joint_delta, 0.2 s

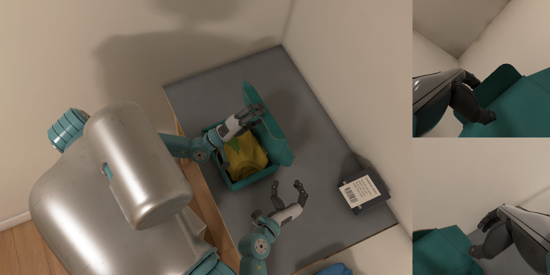R joints -10 35 -28 130 -41 -40 145, 436 -167 182, 70 67 -26, 69 -72 0, 45, tips 15 16 124, 21 76 125, 4 77 125. L joints 22 19 -54 92 -120 -50 134, 518 33 246, 95 -31 -2, -2 1 -100, 60, tips 15 -9 124, 21 -84 126, 4 -84 125. Torso joints 345. Base. Camera 15 -260 1254, 30 32 -90, 73 -69 0

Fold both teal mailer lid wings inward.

R500500500500500500500499t500500500m500500500 L498503502508503503496500t500500500i500500500m500500500 B500500500
